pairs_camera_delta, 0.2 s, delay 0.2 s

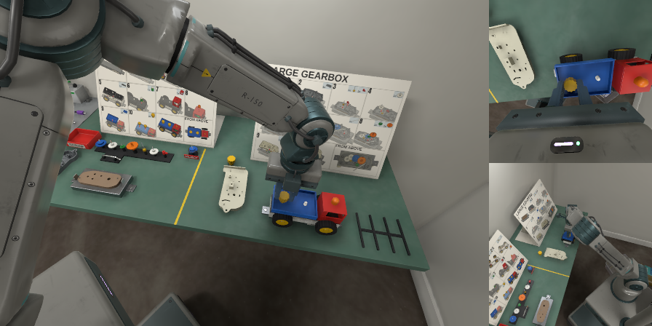R 100 79 546, -5 66 75, 98 18 -10, 24. Camera 550, 5 -66 -75

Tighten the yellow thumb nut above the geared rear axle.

position x=+0 y=+1 z=+1 rotation rx=-0.5 ry=+7.8 rz=+8.9 grip=-6
